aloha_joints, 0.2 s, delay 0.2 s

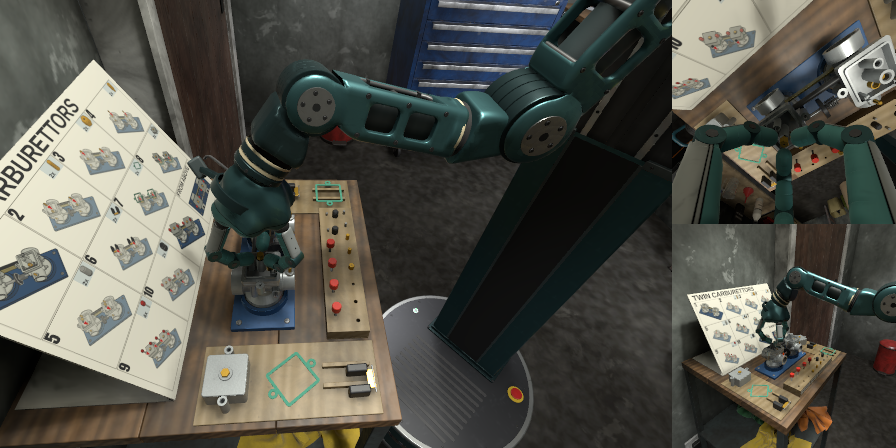R joints 34 19 84 13 -66 160, 487 -247 106, 0 0 -100, -96 27 0, 17, tips 0 -17 137, 15 9 137, -15 8 136. Torso joints 836. Base. Camera 657 40 520, -52 -46 -72, -72 69 8
[0.591, 0.335, 1.475, 0.222, -1.145, 2.801, 0.12, 0.000, -0.017, 0.137, 0.015, 0.009, 0.137, -0.015, 0.008, 0.136, 0.836, 0.000, 0.000, 0.000]

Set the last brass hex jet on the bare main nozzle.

[0.593, 0.339, 1.510, 0.219, -1.183, 2.808, 0.12, 0.000, -0.017, 0.137, 0.016, 0.009, 0.137, -0.014, 0.009, 0.136, 0.836, 0.000, 0.000, 0.000]
